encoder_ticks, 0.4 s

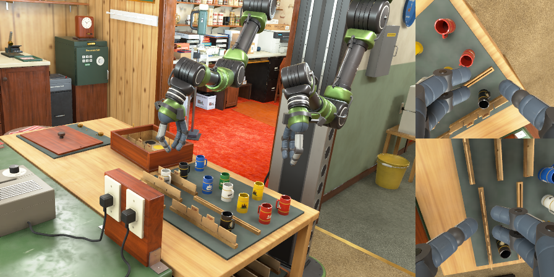R joints -11 42 62 -12 -72 -159, 744 -108 231, -9 1 -100, -98 17 9, 14, tips 0 -16 145, 12 15 147, -12 15 147. L joints -6 19 105 -28 -93 -143, 601 224 255, 0 0 -100, 76 64 0, 29, tips 0 24 146, 12 -23 147, -12 -23 147. Torso joints 781. Base. Camera 1642 614 675, -79 -52 -34, -57 81 9
1924,2531,2756,1906,1230,243,14,0,-16,145,12,15,147,-12,15,147,1982,2267,3239,1733,990,418,29,0,24,146,12,-23,147,-12,-23,147,781,0,0,2048

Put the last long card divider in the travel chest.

1926,2530,2757,1909,1231,241,14,0,-16,146,12,15,147,-12,15,147,1979,2268,3238,1730,989,419,30,0,24,146,12,-23,147,-12,-23,147,781,0,34,2063
